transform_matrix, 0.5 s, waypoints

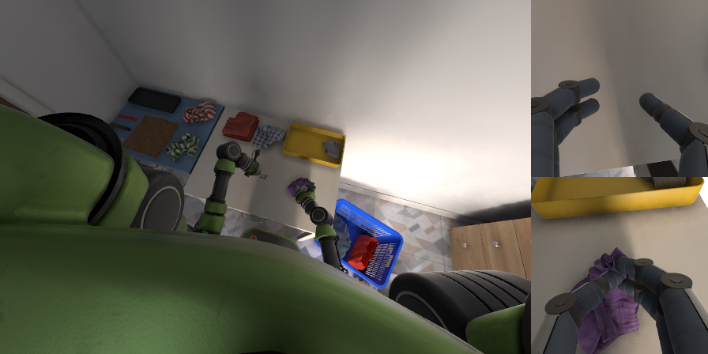R 452 -78 836, 80 2 -59, 2 -100 0, 0, tips 0 -5 146, 12 6 148, -12 4 148. L 414 173 872, 22 -8 -97, -19 -98 4, 40, tips 0 29 145, 12 -28 147, -12 -28 147. Base. Camera 87 18 1670, 37 12 -92, 31 -95 0
right matrix: 0.595 0.020 0.804 0.452 0.008 -1.000 0.019 -0.078 0.804 -0.004 -0.595 0.836; gripper: 0.000; thumb: 0.000 -0.005 0.146; index: 0.012 0.006 0.148; middle: -0.012 0.004 0.148
left matrix: 0.956 -0.193 0.222 0.414 -0.179 -0.981 -0.081 0.173 0.233 0.037 -0.972 0.872; gripper: 0.040; thumb: 0.000 0.029 0.145; index: 0.012 -0.028 0.147; middle: -0.012 -0.028 0.147
base: 0.000 0.000 0.000

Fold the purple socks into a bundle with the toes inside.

right matrix: 0.483 0.020 0.875 0.430 0.012 -1.000 0.017 -0.080 0.876 0.002 -0.483 0.822; thumb: 0.000 0.011 0.138; index: 0.012 -0.009 0.141; middle: -0.012 -0.010 0.141
left matrix: 0.956 -0.193 0.222 0.414 -0.179 -0.981 -0.080 0.173 0.233 0.037 -0.972 0.872
